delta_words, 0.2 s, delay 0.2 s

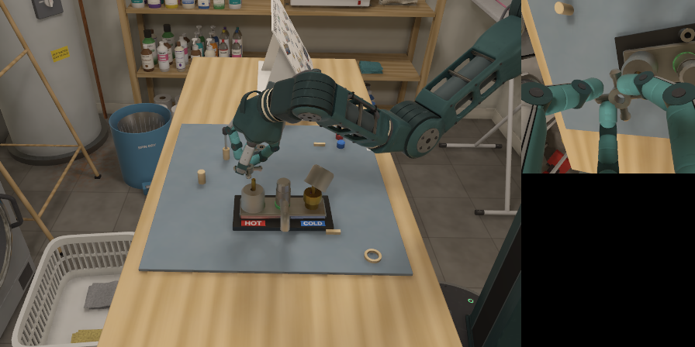R -28 530 755, -28 93 23, 69 36 -62, 18, tips 0 -14 149, 16 9 151, -17 10 151. Base. Camera 680, 0 60 80, 100 -1 0

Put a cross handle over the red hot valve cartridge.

R right 13 down 13 away 1 cw 4 tipright 1 close 15t500500500i491495496m509495496 B500500500
